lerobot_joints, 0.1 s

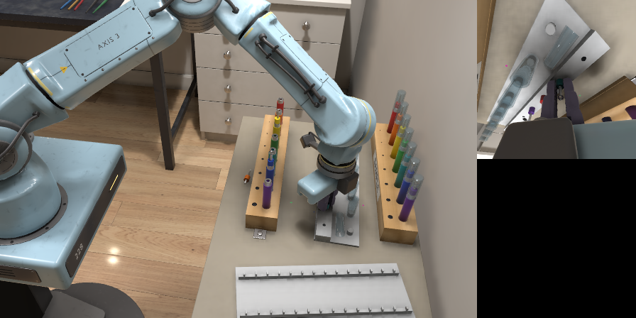R joints -40 63 -51 87 36 68 -2, 632 123 34, 0 0 -100, -67 -74 0, 10. Torso joints 506. Camera 546 -500 684, -11 74 -67, 99 15 1
{"j1.pos": -40.5, "j2.pos": 62.8, "j3.pos": -50.6, "j4.pos": 86.8, "j5.pos": 36.1, "j6.pos": 67.6, "j7.pos": -1.9, "grip.pos": 15, "t1.pos": 505.9}

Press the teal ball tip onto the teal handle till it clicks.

{"j1.pos": -40.6, "j2.pos": 62.3, "j3.pos": -50.8, "j4.pos": 86.8, "j5.pos": 35.5, "j6.pos": 68.0, "j7.pos": -1.8, "grip.pos": 0, "t1.pos": 506.1}
